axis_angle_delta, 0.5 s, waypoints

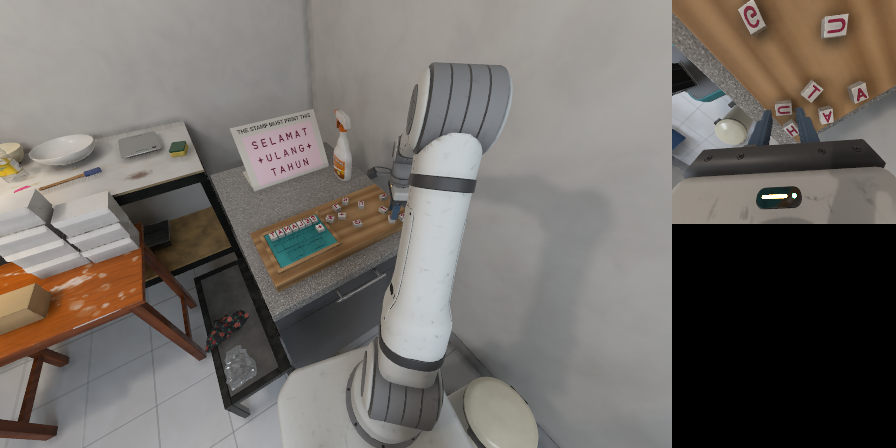R 514 -232 81, 0 0 -100, 95 -33 0, 34. Base. Head -17 46. Camera 1 126 637, 66 -20 -72, -29 -96 0

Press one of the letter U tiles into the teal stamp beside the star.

position: 0.0 0.1 -1.2; rotation: -0.89 -0.13 0.43 0.2
base: 0.0 0.0 0.0
